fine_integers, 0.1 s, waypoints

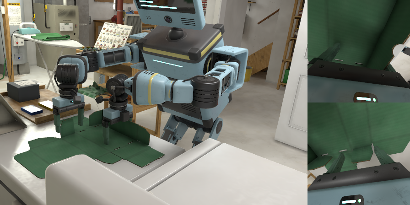R 633 -97 39, 0 0 -100, 100 -1 0, 89. L 523 59 16, -3 -1 -100, -100 -2 3, 107. Base. Camera 1234 807 517, -73 -60 -33, -65 76 7
63300,-9658,3929,-22242,-22127,16,8944,52295,5900,1640,22261,-21749,-243,10726,0,0,0

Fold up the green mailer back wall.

60418,-9677,6515,-22288,-22028,-13,8944,52287,5992,314,21936,-21545,-805,10793,-47,-15,0
